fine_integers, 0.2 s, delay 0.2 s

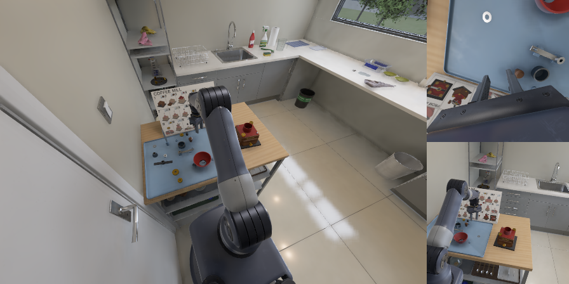R 656 -39 96, -1 -1 -100, -59 81 0, 38. Base. Camera 14 124 747, 60 -24 -76, -38 -93 0
65647,-3896,9577,9718,-29794,58,3792,0,0,0

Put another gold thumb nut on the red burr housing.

71232,4766,7457,14332,-27809,82,3792,-1,8,3
